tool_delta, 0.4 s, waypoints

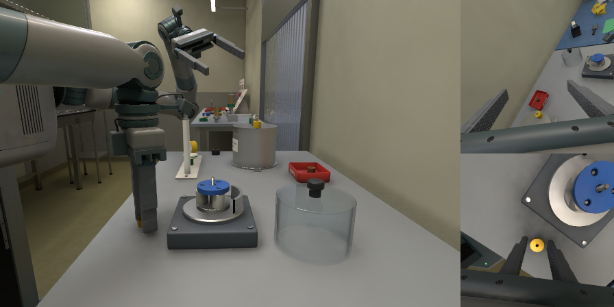R -150 220 438, -1 100 0, 51 1 -86, 43. L -19 -84 806, 69 44 -58, -73 37 -58, 128. Base. Camera 1088, 0 22 97, 100 0 0

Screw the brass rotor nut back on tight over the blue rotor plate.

R500500502500500500460 L500500500 B500500500
